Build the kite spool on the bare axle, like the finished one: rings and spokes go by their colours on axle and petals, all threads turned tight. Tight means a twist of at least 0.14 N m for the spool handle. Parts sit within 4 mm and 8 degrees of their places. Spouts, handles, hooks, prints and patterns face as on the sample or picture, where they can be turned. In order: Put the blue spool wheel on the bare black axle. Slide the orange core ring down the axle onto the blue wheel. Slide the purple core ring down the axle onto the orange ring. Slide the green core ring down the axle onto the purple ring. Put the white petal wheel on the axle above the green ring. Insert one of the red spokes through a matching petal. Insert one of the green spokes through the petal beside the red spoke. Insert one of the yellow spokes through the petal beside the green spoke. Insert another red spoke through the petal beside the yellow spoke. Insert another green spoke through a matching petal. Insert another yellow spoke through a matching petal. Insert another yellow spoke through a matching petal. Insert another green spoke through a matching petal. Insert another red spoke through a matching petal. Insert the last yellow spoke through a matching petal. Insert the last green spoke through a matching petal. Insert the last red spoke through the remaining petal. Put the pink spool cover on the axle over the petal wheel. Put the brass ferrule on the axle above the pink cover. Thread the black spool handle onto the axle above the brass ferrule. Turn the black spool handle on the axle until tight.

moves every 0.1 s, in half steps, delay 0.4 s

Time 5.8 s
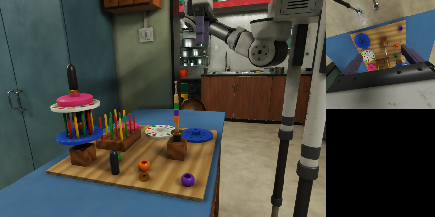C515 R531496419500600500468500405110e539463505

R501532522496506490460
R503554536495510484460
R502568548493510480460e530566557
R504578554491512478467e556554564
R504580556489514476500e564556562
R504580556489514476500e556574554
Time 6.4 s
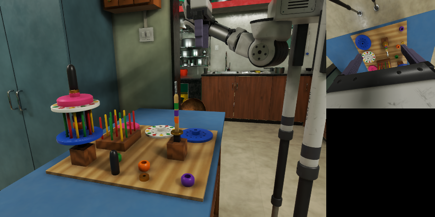C515 R531501422505600499466500406101e541470510

R504580556489512478500e554586548
R502580556489512478500e557584540
R502578554487512478500e563574534
R502580554487514478500e569548528
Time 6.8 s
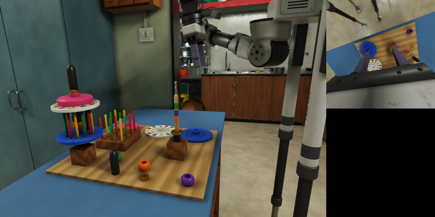C515 R532520435524597488456500410060e553484523

R502578554487514480500e569536524
R502578556487512480500
R500578556487512480500
R500578556487512480500e546552506
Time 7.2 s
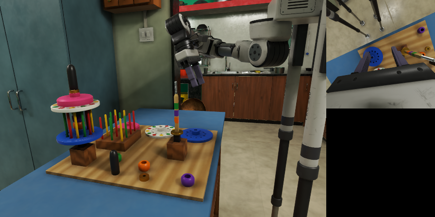C515 R533535445537590478449500414060e566500531

R500578552485512481500e542524505
R500580546487512484500e532518503
R501578540490510486500e520530499
R499562526494506492500
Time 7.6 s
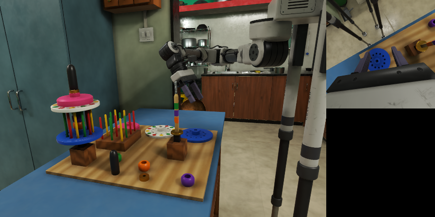C515 R533553457548580465441500420060e579512533

R500542512
R500520504500500500500
R500506500
hold
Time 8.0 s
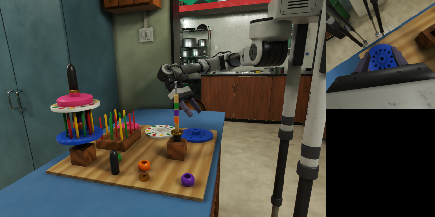C515 R534570467554570453434500424060e583518533

hold
R502512498
R504528496
R506546496500498498500
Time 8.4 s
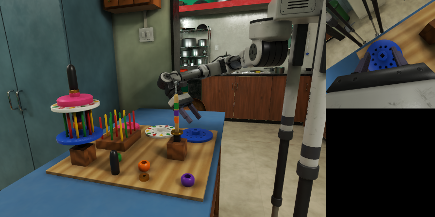C515 R534573468554569453434500425060e584519533

R504556498
R502548498
R502530500500500500460
R500516500500500500460
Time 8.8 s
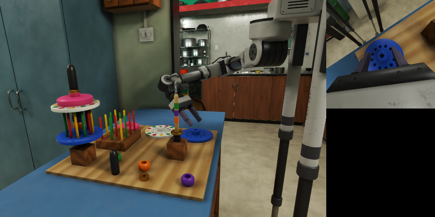C515 R535579467555569453435500424060e583522532

R500506500502500500460
R500502500
hold
R500500500500500500460
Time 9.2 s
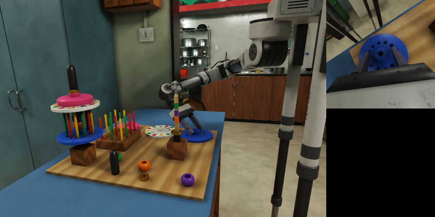C515 R535587467555569453435501424060e583526531

R500500500500500500465
hold
hold
hold
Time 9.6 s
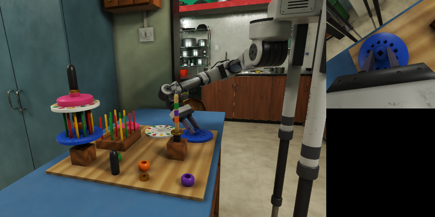C515 R535587467555569454435501424035e583525531

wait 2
R498482498
R498460496
R496434492500502500500
R492414486
R487402476500504500500
R485402469
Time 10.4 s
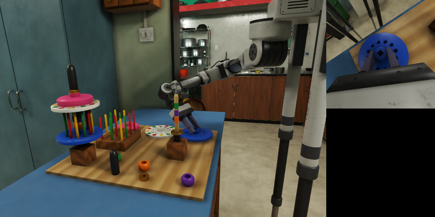C515 R535583466555569454435501424035e583523532

R483402467498504500500
R483402467498504498500
R483404467498504498500e472452499
R483404467498504500500e472448497
